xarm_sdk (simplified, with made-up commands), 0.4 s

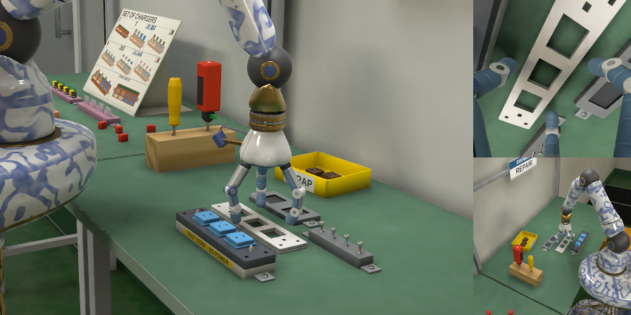R 311 -338 30, 0 1 -100, 91 -42 -1, 89, tips 0 -52 147, 45 26 146, -45 26 146. Base. Camera -674 -937 467, 80 53 -28, 56 -83 3
arm.set_servo_cartesian([310.6, -338.0, 30.1, -179.7, -0.6, 65.3])
arm.set_gripper_position(530)
arm.move_thumb(0.0, -52.4, 146.9)
arm.move_index(45.2, 26.4, 146.4)
arm.move_middle(-45.2, 26.0, 146.3)
base.move(0.0, 0.0, 0.0)

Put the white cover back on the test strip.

arm.set_servo_cartesian([311.6, -339.5, 14.7, -179.7, -0.6, 65.3])
arm.set_gripper_position(531)
arm.move_thumb(0.0, -52.2, 146.9)
arm.move_index(45.2, 26.5, 146.4)
arm.move_middle(-46.3, 26.9, 146.2)
